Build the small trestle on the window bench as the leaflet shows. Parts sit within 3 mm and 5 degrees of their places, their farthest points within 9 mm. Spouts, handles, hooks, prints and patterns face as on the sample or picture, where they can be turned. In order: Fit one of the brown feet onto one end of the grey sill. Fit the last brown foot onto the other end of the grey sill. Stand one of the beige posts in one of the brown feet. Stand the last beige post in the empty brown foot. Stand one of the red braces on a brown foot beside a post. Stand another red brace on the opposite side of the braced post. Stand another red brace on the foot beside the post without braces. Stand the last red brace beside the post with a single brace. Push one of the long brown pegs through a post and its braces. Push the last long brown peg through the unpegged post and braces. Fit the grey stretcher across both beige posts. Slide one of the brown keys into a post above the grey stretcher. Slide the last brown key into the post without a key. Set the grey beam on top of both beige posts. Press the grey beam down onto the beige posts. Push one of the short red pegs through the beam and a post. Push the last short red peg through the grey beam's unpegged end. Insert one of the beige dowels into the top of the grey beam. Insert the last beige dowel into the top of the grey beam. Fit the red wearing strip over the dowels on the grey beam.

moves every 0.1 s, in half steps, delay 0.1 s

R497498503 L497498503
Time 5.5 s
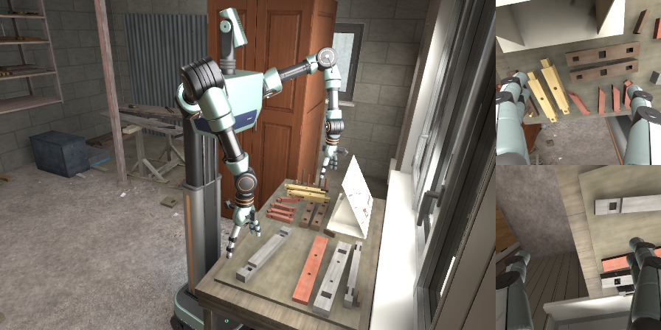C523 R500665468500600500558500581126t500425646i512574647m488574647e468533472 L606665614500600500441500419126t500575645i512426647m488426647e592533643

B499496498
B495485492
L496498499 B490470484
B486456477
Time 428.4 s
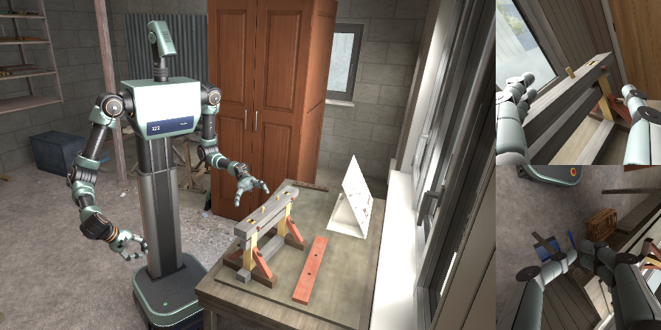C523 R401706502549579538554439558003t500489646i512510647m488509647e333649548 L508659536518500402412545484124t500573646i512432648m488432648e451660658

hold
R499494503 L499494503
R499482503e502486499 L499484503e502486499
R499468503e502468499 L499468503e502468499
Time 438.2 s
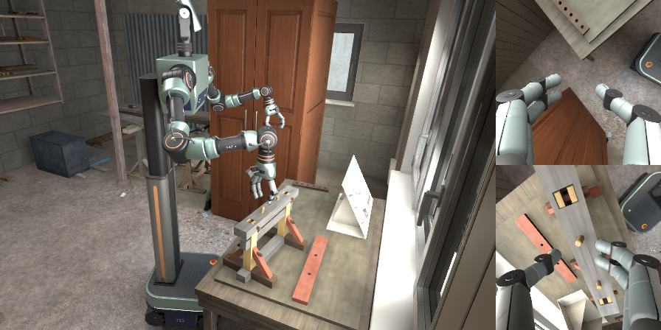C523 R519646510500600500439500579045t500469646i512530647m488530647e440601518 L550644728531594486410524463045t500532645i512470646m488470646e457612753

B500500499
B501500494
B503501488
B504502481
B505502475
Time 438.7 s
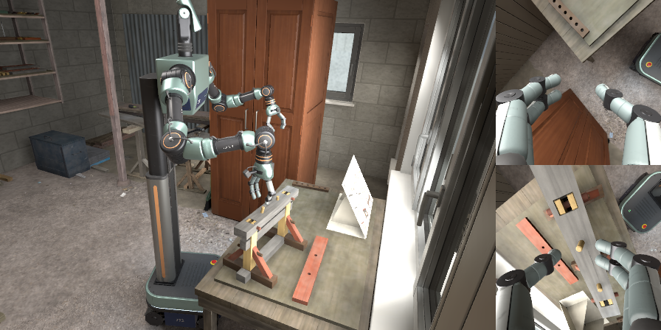C523 R515646507500600500441500581045t500469646i512530647m488530647e437601518 L553644724531594485409524466045t500532645i512470646m488470646e462613752

B506502469
B508503464
B509503457
B510504451
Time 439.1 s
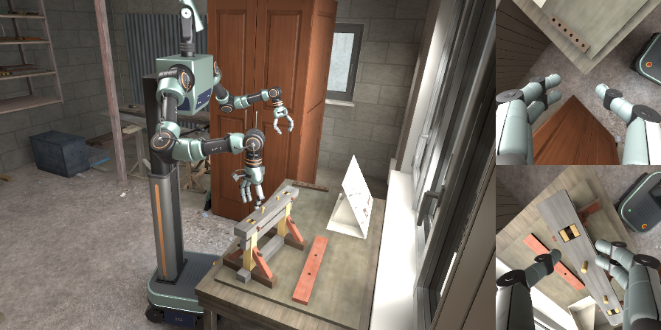C523 R503646498500600500451500587045t500469646i512530647m488530647e427601517 L565644709529594482406524476045t500532645i512470646m488470646e477613747

B511504447
B512504442
B513504437
B514505434
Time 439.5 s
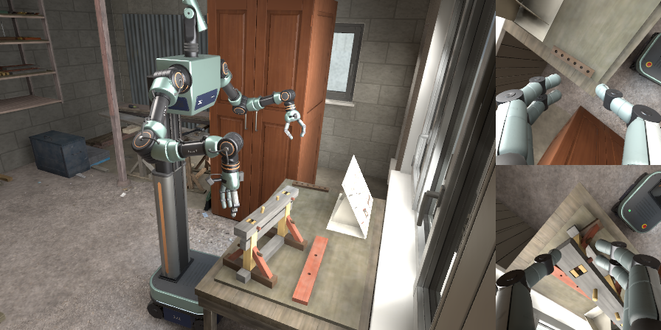C523 R483646487500600500466500594045t500469646i512530647m488530647e410601518 L579644684525594477403524492045t500532645i512469646m488470646e499613736

B515505429
B515505426
B516505423
B517505420
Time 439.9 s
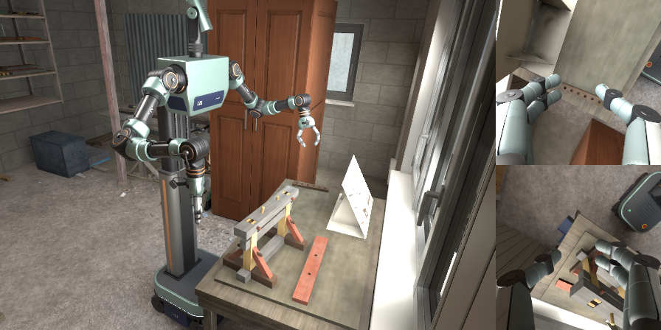C523 R453646477500600500488500599045t500469646i512530647m488530647e390601524 L591644649520594472404524514045t500532645i512469646m488470646e524613717

B517506417
B517506416
B517506417
L497498503500500500500 B518505413
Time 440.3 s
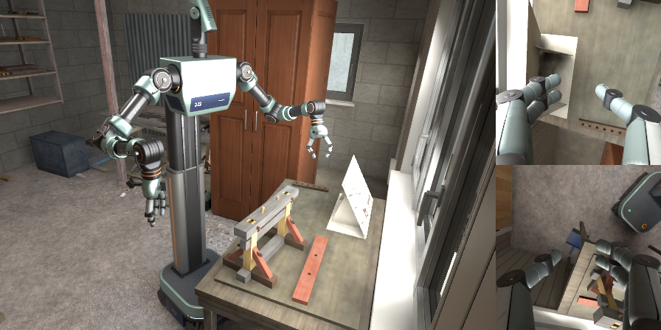C523 R418646475500600500513500599045t500469646i512530647m488530647e368601536 L595644606512594468410524537045t500532645i512469646m488470646e547613689

B518505415
B518506416
B518506415
L500498503 B517505418
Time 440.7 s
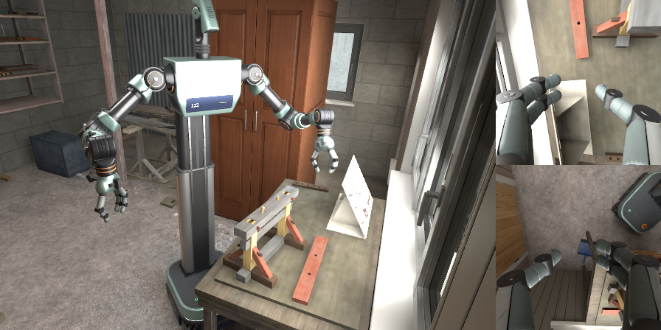C523 R383646481500600500538500593045t500469646i512530647m488530647e350601553 L587644563503594467423524559045t500532645i512469646m488470646e562613655

B517505419
B516506422
B516506422
B515505426
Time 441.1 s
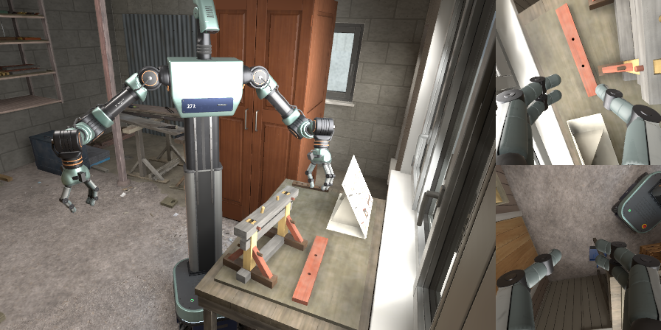C523 R352646495500600500559500581045t500469646i512530647m488530647e338601573 L570644525495594467439524576045t500532645i512469646m488470646e569613621

B514504431
B514504434
B513504439
B512504442
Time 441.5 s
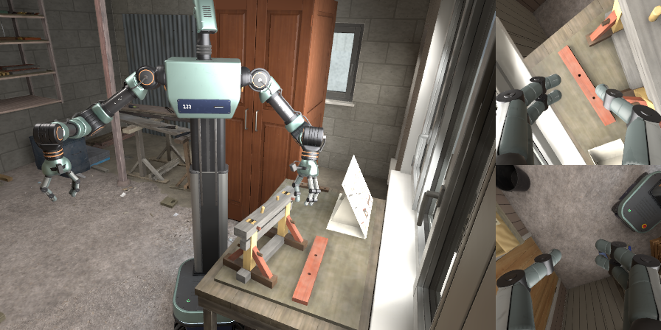C523 R332646510500600500573500569045t500469646i512530647m488530647e332601586 L552644501489594468454524585045t500532645i512469646m488470646e568613599

B510504449
B509504454
B509503459
B508503464
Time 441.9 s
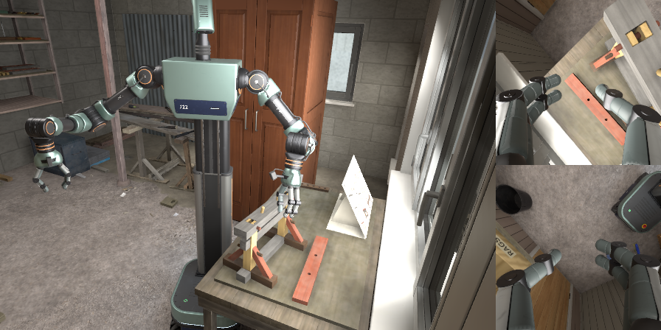C523 R316646527500600500583500556045t500469646i512530647m488530647e329601605 L532644482484594470469524592045t500532645i512469646m488470646e563613572

B506502470
B504502476
B503501482
B502501489
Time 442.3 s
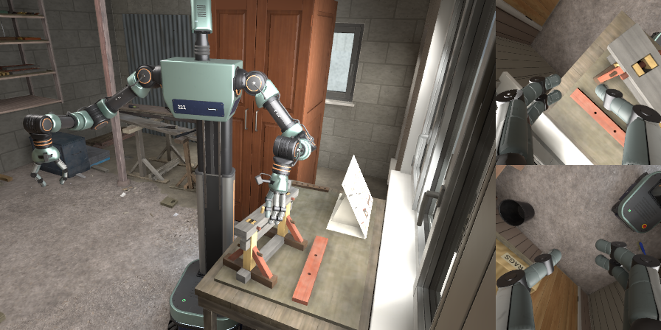C523 R310646535500600500587500549045t500469646i512530647m488530647e329601612 L521644474482594472476524594045t500532645i512469646m488470646e559613562

hold
hold
hold
hold
